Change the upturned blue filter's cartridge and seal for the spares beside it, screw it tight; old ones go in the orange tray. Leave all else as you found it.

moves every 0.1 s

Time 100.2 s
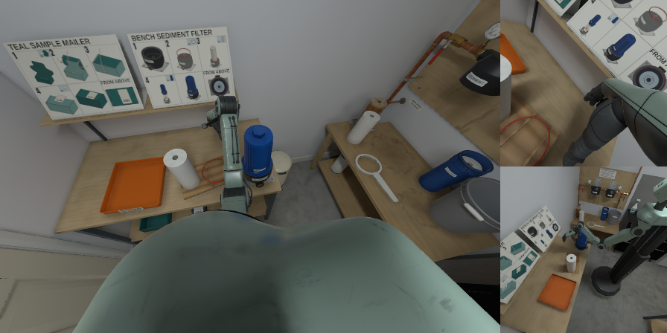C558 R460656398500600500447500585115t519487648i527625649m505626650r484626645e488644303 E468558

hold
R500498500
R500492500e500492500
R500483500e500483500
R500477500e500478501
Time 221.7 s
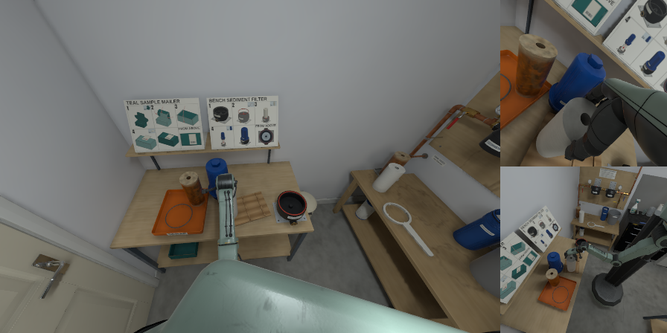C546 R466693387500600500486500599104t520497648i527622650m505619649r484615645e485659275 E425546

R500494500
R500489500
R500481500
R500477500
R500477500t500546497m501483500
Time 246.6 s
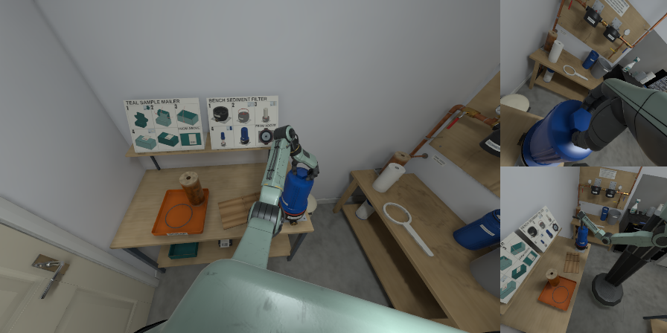C546 R567657391500600500599500485049t518522649i527590650m505591650r484582645e513625312 E425546

R500500500500497500500t501500500i500501500m500501500r500502500
R500500500500493500500t501496500i500505500m500505500r500506500
R500500500500487500500t501491499i500509499m500509499r500512500
R500501499500477500500t501489499i500510499m500510499r500515500
R500500499500467500500t501494500i500506500m500506500
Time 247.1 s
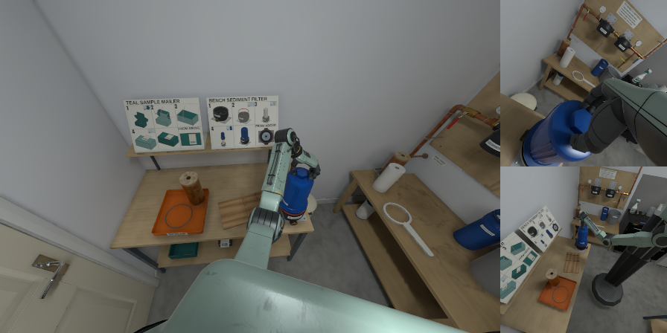C546 R567657391500600500600500507065t519514648i527599650m505599650r484594646e513631308 E425546

R500500499500462500500i500501500m500501500
R500500499500461500500i500498500
R500500500501461500500t500501500i500498500m500498500
R501500500501460501500
R501500499500460501500
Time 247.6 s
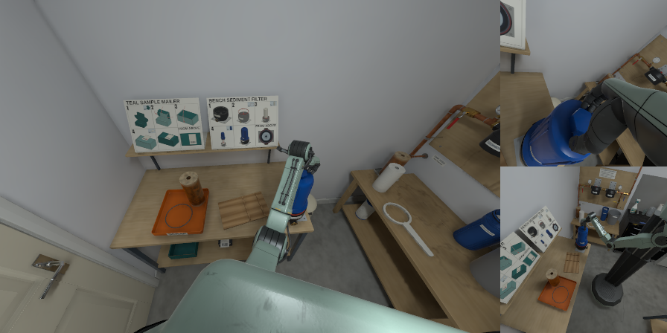C546 R567657391501600499568500573068t519513649i527599650m505600650r484599645e519640297 E425546

R500500499500461501500
R500500500501461501500
R500500500501461501500
R500500500500460501500t500504500i500496500m500496500r500496500
R501500500500460501500t500507500i500493500m500493500r500493500
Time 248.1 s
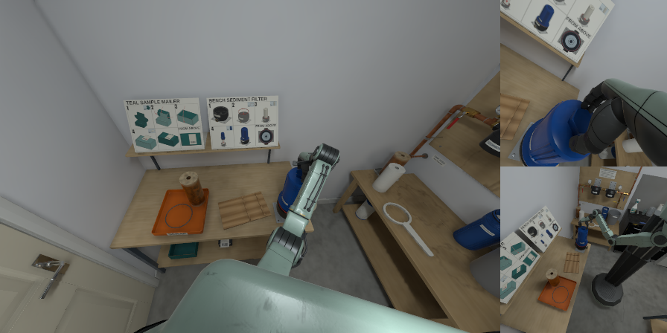C546 R567657391501600500499500600066t519513649i527598650m505599650r484599646e530636295 E425546

R501500500500463502500t500510500i500490500m500490500r500490500
R500500499500471502500t500501500i500498500m500498500r500495500
R499500499500482501500t501510499i500494500m500497500r500495500
R499500499500498501500t502525495i500486498m500493499r500496500
R499500500500514500500t503540489i500478495m500488497
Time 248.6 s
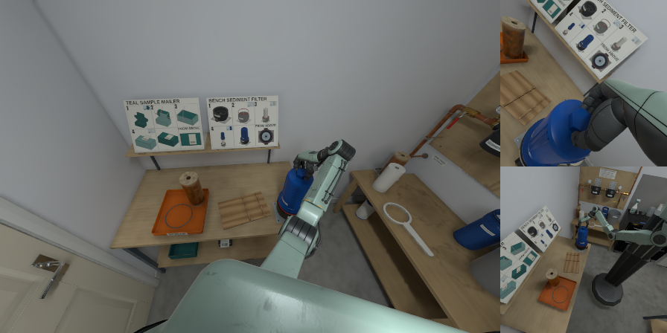C546 R567657391500600500458500591047t520524648i527589650m505590650r484588646e537627299 E425546

R499500500500528500500t504539488i500478494
R499500501500536500500t505540487i499476494m500487496r500498500
R499500501500539500500t506538488r500497500
R499500501500539500500t506535490i499478495m501487497
R500500501500539500500t506530492i499481496m501489498
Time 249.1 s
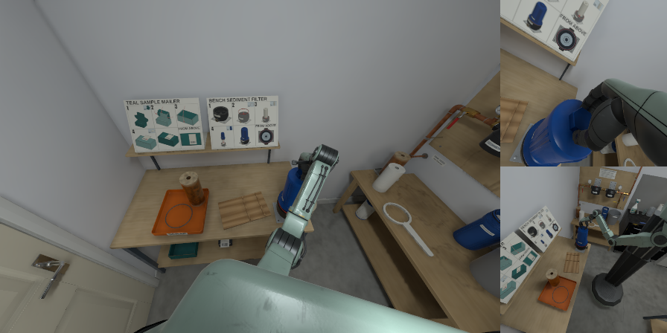C546 R567657391499600500520500598045t518525648i527589650m505590650r484584646e527639294 E425546

R500500501500540499500t505524494i500485497m501491498
R499500501500540499500t504520496i499487498m500493499
R499500502500539500500t503516497i499490498m500494498
R500500502499540500500t503514498m500494499
R500501501499541499500m500495499
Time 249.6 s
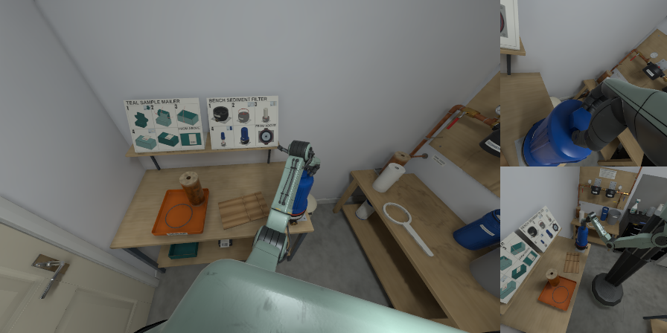C546 R567657391499600500582501558046t519524649i527589650m505589650r484584645e517639299 E425546

R499500501499541499500t504519496i500489498m500495499
R499500501499541499500t504523495i500488498m500494498
R499500501500538499500t503514498i500493499m500496499
R500500501500529499500t501502500i500499500m500499500
R500500501499518499500t500499500i499500500m501500500r500501500
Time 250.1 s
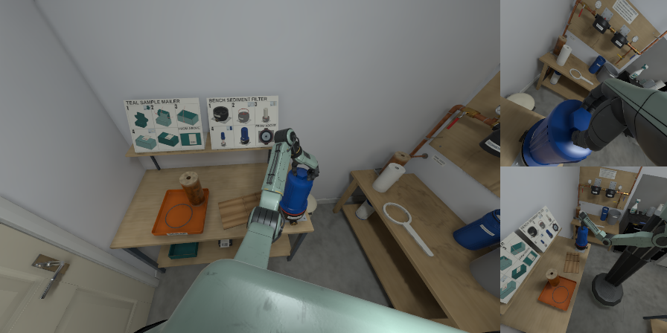C546 R567658391500600500600500492047t519523649i527589650m505589650r484584645e513628311 E425546

R500500501500509500500t500499500i500501500m500501500
R500500501500503500500t501499500r500502500
Rt501499500i500501500m500501500r500502500
Rt501496500i500504500m500504500r500504500
Rt501492500i500508500m500508500r500510500
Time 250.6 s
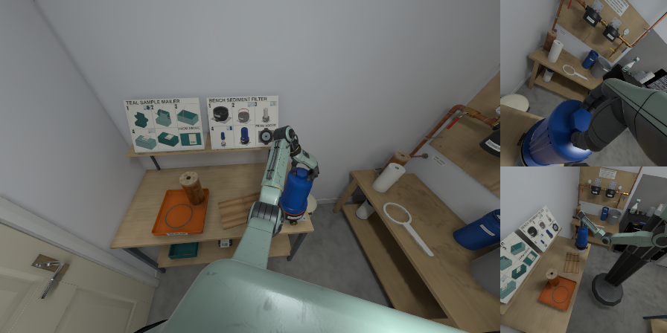C546 R567658391500600500599500485052t519520649i527591650m505592650r484587646e513625312 E425546

Rt501492500i500509500m500508500r500513500
R500501501i500505500m500505500
Rt500498500
hold
hold
hold
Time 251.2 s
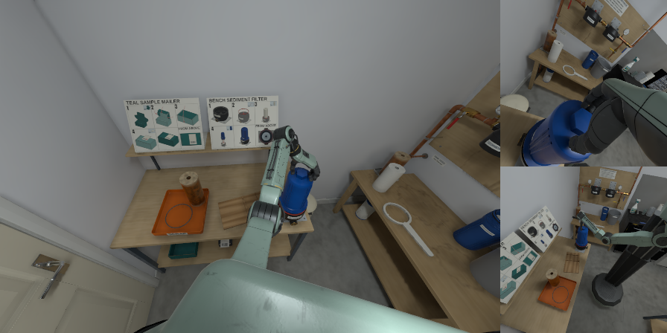C546 R567658391500600500599500484067t519513649i527599650m505599650r484599646e513625313 E425546

R500501500500498500500
R500501500500495500500t500501500
R500501500500488501500
R500501500500479501500
R500501500500470500500
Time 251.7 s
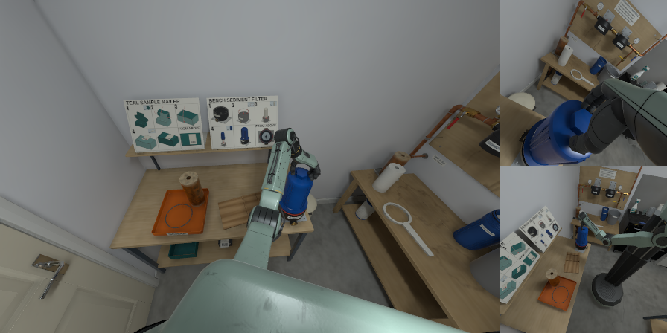C546 R567658392500600500600500503066t520513649i527599650m505599650r484599646e513630309 E425546

R500501500500463500500i501500500m501501500
R500501500501460500500
R500501499501460501500
R500501499500460501500
R500501500500461500500t500499500
